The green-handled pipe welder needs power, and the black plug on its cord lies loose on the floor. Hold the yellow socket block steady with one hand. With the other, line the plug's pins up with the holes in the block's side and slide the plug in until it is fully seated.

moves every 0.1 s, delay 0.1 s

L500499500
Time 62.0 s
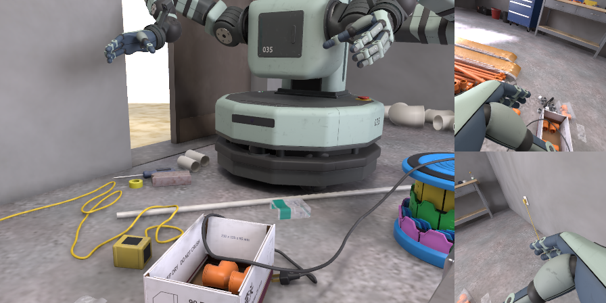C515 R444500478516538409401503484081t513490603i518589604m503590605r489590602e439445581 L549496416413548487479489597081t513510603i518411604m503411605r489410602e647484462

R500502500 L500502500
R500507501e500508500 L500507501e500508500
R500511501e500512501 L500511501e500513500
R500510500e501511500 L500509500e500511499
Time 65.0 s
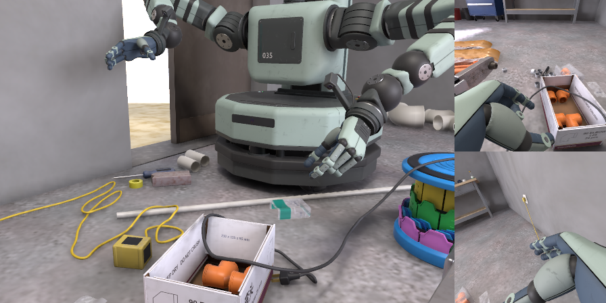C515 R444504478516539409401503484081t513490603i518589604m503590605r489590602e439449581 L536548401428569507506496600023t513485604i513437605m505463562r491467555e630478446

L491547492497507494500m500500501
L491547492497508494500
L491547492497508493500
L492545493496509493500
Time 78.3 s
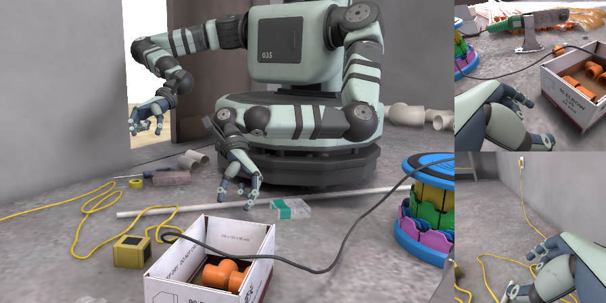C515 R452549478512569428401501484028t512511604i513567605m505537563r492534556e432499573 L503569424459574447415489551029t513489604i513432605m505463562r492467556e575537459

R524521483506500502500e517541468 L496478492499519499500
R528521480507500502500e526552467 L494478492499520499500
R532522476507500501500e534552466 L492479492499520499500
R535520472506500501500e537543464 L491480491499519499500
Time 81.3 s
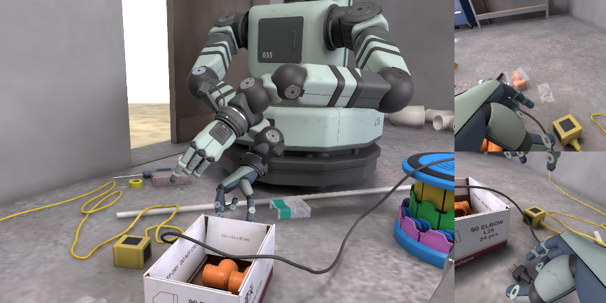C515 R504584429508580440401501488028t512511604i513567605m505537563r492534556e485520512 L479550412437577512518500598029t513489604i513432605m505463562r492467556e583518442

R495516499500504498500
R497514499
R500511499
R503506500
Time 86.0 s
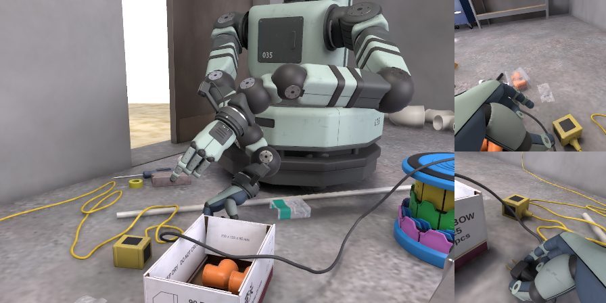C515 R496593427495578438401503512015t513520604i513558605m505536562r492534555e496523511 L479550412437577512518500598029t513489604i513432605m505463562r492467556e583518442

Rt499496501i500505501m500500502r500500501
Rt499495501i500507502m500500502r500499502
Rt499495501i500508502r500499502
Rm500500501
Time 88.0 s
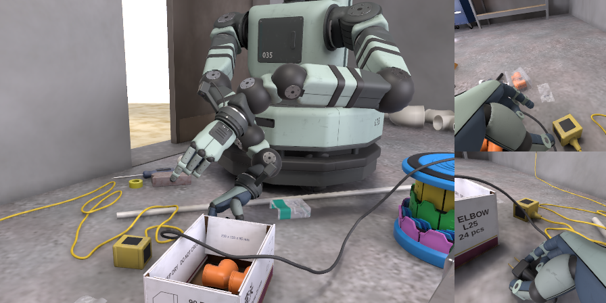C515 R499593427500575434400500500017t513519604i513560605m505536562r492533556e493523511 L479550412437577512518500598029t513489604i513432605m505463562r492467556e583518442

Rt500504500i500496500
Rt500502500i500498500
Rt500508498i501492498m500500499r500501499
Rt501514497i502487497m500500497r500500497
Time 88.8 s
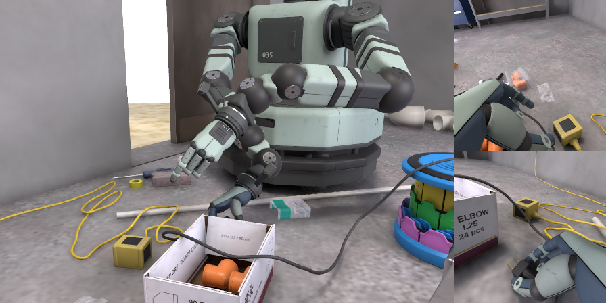C515 R499593427500575434400500500012t513522604i513556605m505536559r492534554e493523511 L479550412437577512518500598029t513489604i513432605m505463562r492467556e583518442

Rm500500497r500500498
hold
hold
R499497501500496499500t501514496m500500498r500500498
R498494503500489498500
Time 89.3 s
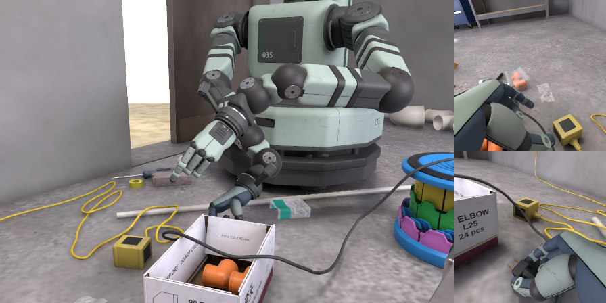C515 R499593427500575434400500499011t513522604i513557605m505536556r491534551e493523511 L479550412437577512518500598029t513489604i513432605m505463562r492467556e583518442

R497494505500485497500
R497495507500484497500i502486496m500501498r500501498
R497495508500484497500
R496496508500484497500
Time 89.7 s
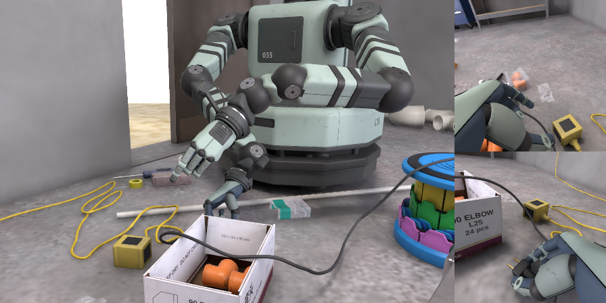C515 R499591429517575436402504478011t513523604i513557605m505537553r491535549e480519513 L479550412437577512518500598029t513489604i513432605m505463562r492467556e583518442

R496497509500484497500r500501498
R496498510500484497500
R496499510500484497500
R496500509500484496500
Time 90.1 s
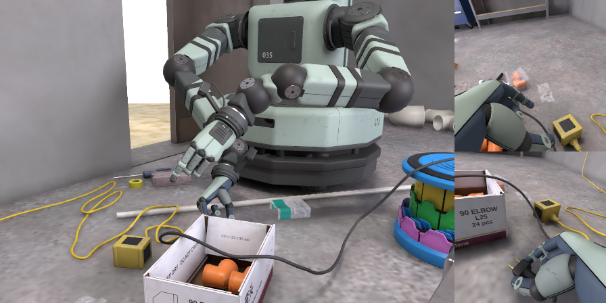C515 R498590433535574442410508456011t513523604i513557605m505537553r491536547e468512515 L479550412437577512518500598029t513489604i513432605m505463562r492467556e583518442

R496501509500484496500
R497502508500484497500
R498504506500484497500
R497505505500484497500e492500506
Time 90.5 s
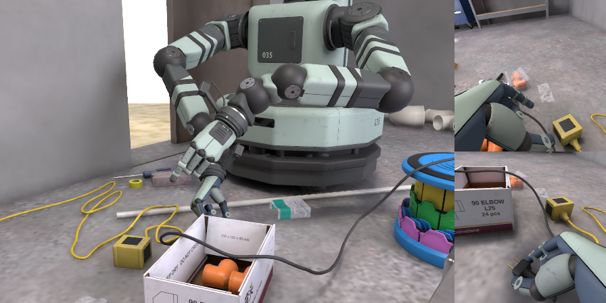C515 R497591437551572453423512437011t513523604i513557605m505537553r491536547e461507518 L479550412437577512518500598029t513489604i513432605m505463562r492467556e583518442

R498504504500489498500
R498501502500495499500
R500499500
hold
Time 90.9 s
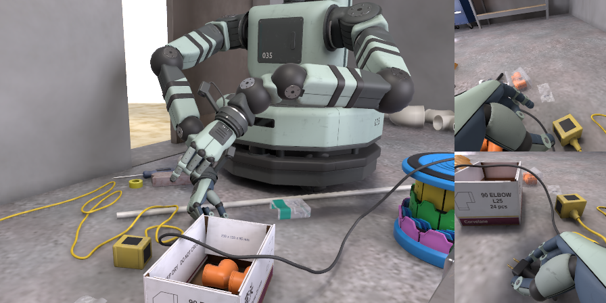C515 R496592439558571460433515427012t513523604i513557605m505537553r491536547e459507519 L479550412437577512518500598029t513489604i513432605m505463562r492467556e583518442

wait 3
Rt500509498i501491498
Rt500502500i500498500
Rt500499500i500501500
hold
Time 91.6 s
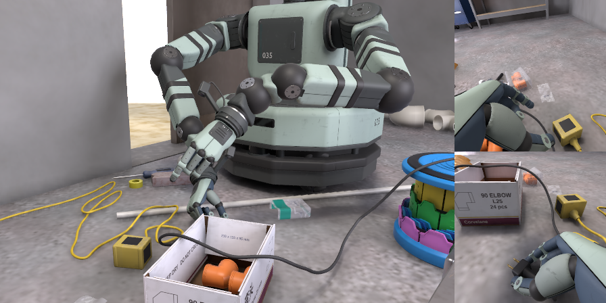C515 R496593439558571460433515427012t513523604i512558605m505537553r491536547e459507519 L479550412437577512518500598029t513489604i513432605m505463562r492467556e583518442

Rt500499500
Ri500501500
Rt500497500i500503500
Rt500492500i501508500m500499504r500499503
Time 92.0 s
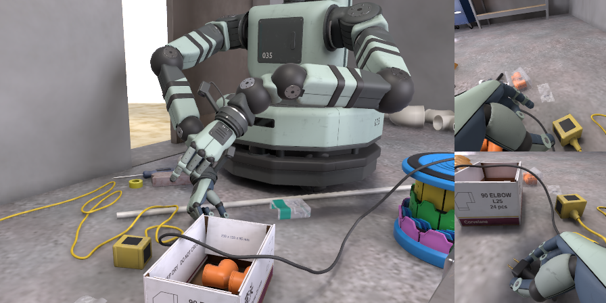C515 R496593439558571460433515427015t513521605i512559605m505537553r491536547e459507519 L479550412437577512518500598029t513489604i513432605m505463562r492467556e583518442

Rt499491500i500507500m500499506r500498505
Rm500499507r500498506
Rt500497500m500500505r500499505
Rt500499500m500500504r500500504
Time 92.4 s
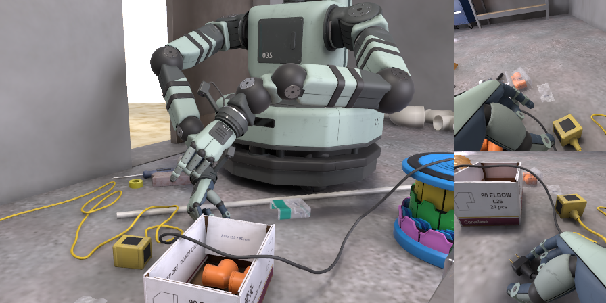C515 R496593439558571460433515427026t513513605i513566605m505536558r491534551e459507519 L479550412437577512518500598029t513489604i513432605m505463562r492467556e583518442

hold
hold
R499500500500506503500
R499499499500513506500
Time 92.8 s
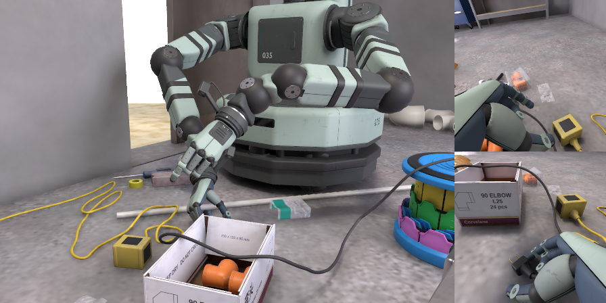C515 R496593439558571460433515427027t513511605i512567605m505536562r491534555e459507519 L479550412437577512518500598029t513489604i513432605m505463562r492467556e583518442

R500499499500517507500
R499499500500518508500
R501499500500518508500
R501499499500519508500
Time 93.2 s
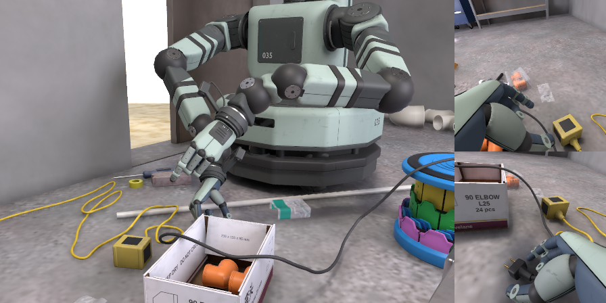C515 R495593438541576449418507444027t513511605i512567605m505536562r491534555e462509517 L479550412437577512518500598029t513489604i513432605m505463562r492467556e583518442

R502500498500519508500
R502500498500518508500
R502499498500516507500
R502499499500514506500
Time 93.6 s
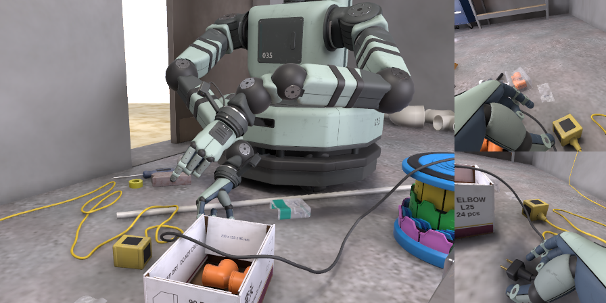C515 R495593437517579441405497468027t513511605i512567605m505536562r491534555e471516516 L479550412437577512518500598029t513489604i513432605m505463562r492467556e583518442

R502500500500509504500
R501500500
hold
hold
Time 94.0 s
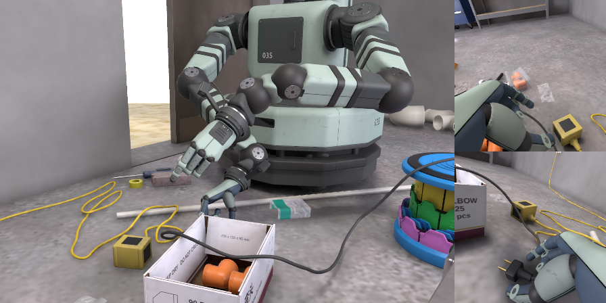C515 R495593437504580440402491481027t513511605i512567605m505536562r491534555e477521515 L479550412437577512518500598029t513489604i513432605m505463562r492467556e583518442

hold
R502499498499504501500t500502500i500498500
R504498496498508502500
R505498496499509502500t500506499i501494499r500500499
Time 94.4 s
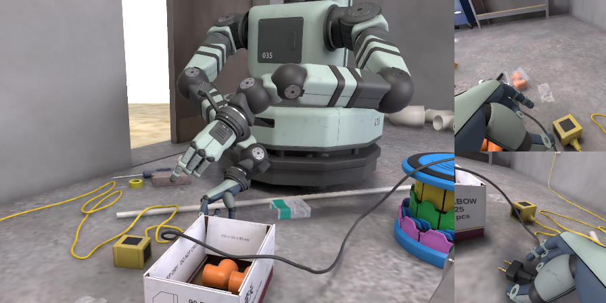C515 R495593436503580440402490483027t513512605i512567605m505536562r491534555e478522515 L479550412437577512518500598029t513489604i513432605m505463562r492467556e583518442

R503499498499508502500t500511498i501489498m500500498r500500497
Rt500502500i500499500m500500501r500500501
R501499500t500502500i500498500m500501500r500500501
Rt500496501i500504501m500500501
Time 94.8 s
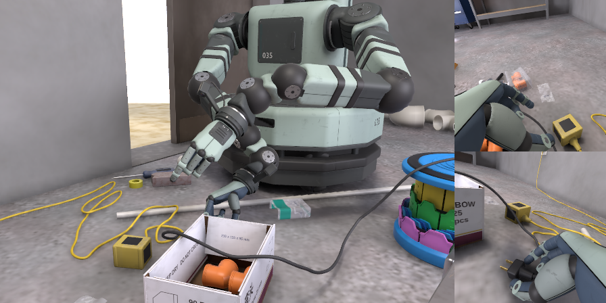C515 R497592435494579439401488493015t513519603i513558604m505536561r491534554e485524514 L479550412437577512518500598029t513489604i513432605m505463562r492467556e583518442

Rr500500501
hold
hold
Re504497497
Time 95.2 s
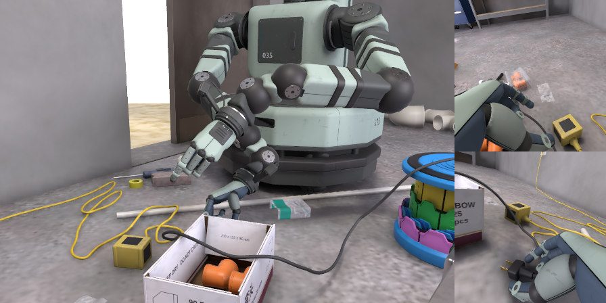C515 R497592435494579439401488493021t513516604i513562605m506536562r492534555e485524514 L479550412437577512518500598029t513489604i513432605m505463562r492467556e583518442

R500499500501500500500
R501496499504501500500
R500494498506502500500
R500495496505505500500
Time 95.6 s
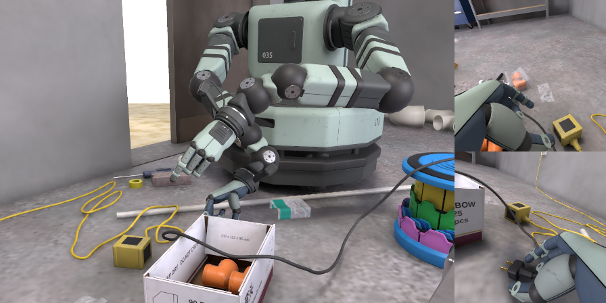C515 R497592435494580441401488494021t513516604i513562605m506536562r491534556e486523513 L479550412437577512518500598029t513489604i513432605m505463562r492467556e583518442

R501499495502508500500
R502503497500506500500
R500504499499502500500
hold
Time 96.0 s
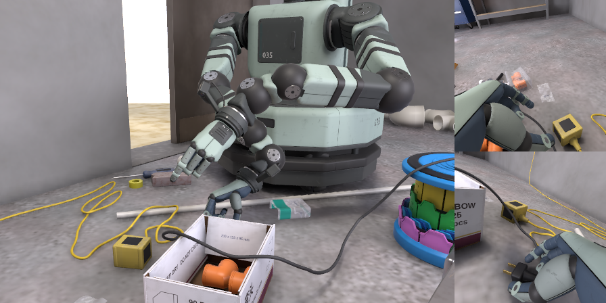C515 R497592433489583445401488501021t513516604i513562605m506536562r491534556e492523512 L479550412437577512518500598029t513489604i513432605m505463562r492467556e583518442

R500500500
R500500500
hold
hold
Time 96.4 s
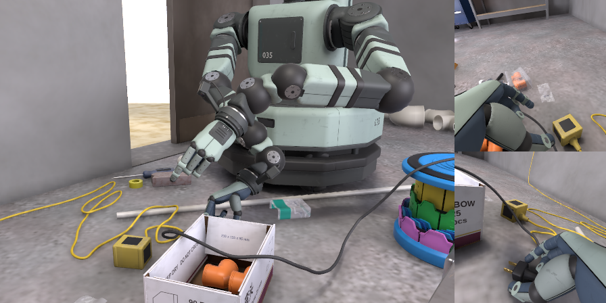C515 R497592433489583445401488502021t513516604i513562605m506536562r492534556e493523512 L479550412437577512518500598029t513489604i513432605m505463562r492467556e583518442

R500500500t500503500i500499500
R499501500t500505500i500496500
R499501500t500505500
Rt500505500i500496500
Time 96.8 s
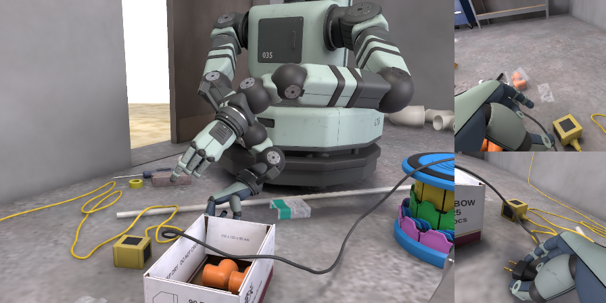C515 R497593433489583445401488502017t513518605i513560605m506536562r492534555e493523512 L479550412437577512518500598029t513489604i513432605m505463562r492467556e583518442

Rt499504500i499496500
Rt499504500i499496500
Rt499504500i500495500
Rt499502500i500498500 Lt500501500i500499500m500500501
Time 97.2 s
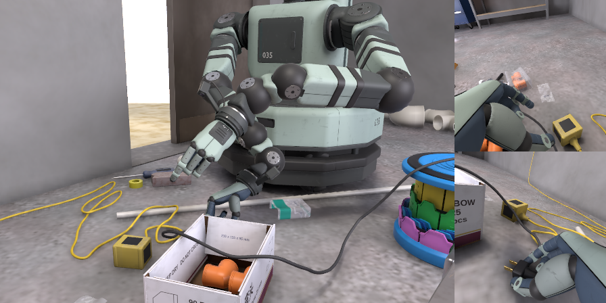C515 R497593433489583445401488502012t513522605i512557606m506536562r492534555e493523512 L479550412437577512518500598029t513489604i513432605m505463562r492467556e583518442

Rt500505499i501494499m500500499r500500499 Lt500506501i501493501m499499513r500501506
Rt500506498i501493498m500500498r500500498 Lt500514500i503488501m499486531r499496526
Rm500500497r500500498 Lt500518499i504482499m498460539r498470544
Rt500506499r500500498 Lt500515498i503488499m499451529r499445539
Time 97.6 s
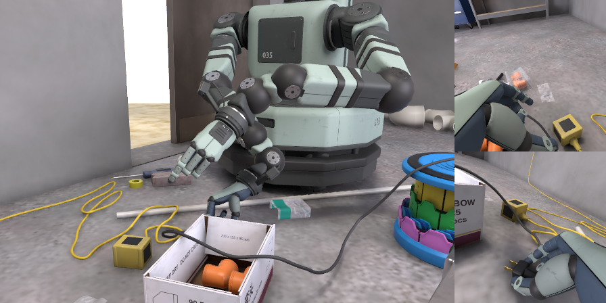C515 R497593433489583445401488502011t513522605i513555605m506536561r492534554e493523512 L479550412437577512518500598045t513498605i515422606m504458585r490467572e583518442

R500500500m500500498r500500498 Li502491498m499465512r499448520
Rm500501498 Lt500504499i501497499m500482501r499472503
Rr500501498 Lm500491500r499488498
hold
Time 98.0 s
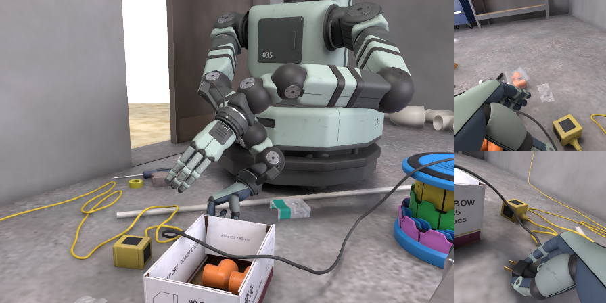C515 R497593433489583445401488502011t513522605i513555605m506537558r491534552e493523512 L479550412437577512518500598081t513510603i517413605m503415605r490414603e583518442

Rt500511497i501490497
Rt502523492i504478492 Lr500499500
Rt503534484i506468484m500500498r500500499
Rr500500498
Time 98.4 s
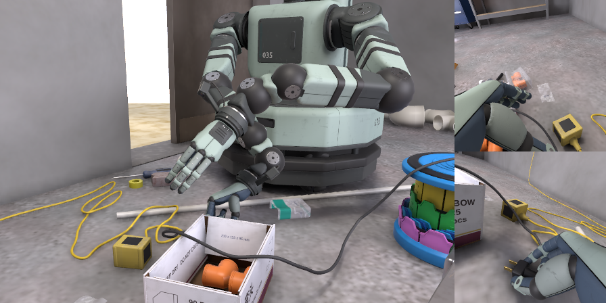C515 R497593433489583445401488501010t513523605i515554605m506537557r491535551e493523512 L479550412437577512518500598081t513510603i517414605m503410606r489410602e583518442

Rm500500498
Rm500500498r500501498
Rm500500498r500501498
hold
